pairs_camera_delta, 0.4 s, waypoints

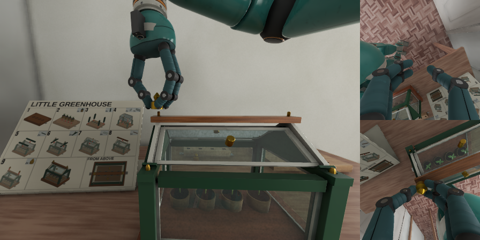R -49 -37 237, 3 99 11, 93 1 -36, 12, tips 0 -14 144, 12 16 146, -12 14 146. L -328 -54 -96, 0 99 14, -79 -8 60, 28, tips 0 23 146, 12 -22 146, -12 -22 147. Base. Head -38 8. Camera 247, 0 -99 -14

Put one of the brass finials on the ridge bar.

R: position x=+3 y=+6 z=+2 rotation rx=+1.4 ry=-0.3 rz=+1.9 grip=-12 thumb thumb_x=+0 thumb_y=+24 thumb_z=-13 index index_x=+0 index_y=-24 index_z=-11 middle middle_x=+0 middle_y=-18 middle_z=-8 | L: position x=+0 y=+0 z=+0 grip=+1 thumb thumb_x=+0 thumb_y=+0 thumb_z=+0 index index_x=+0 index_y=+0 index_z=+0 middle middle_x=+0 middle_y=+0 middle_z=+0 | base forward=+0 left=+0 turn_left=+0.0
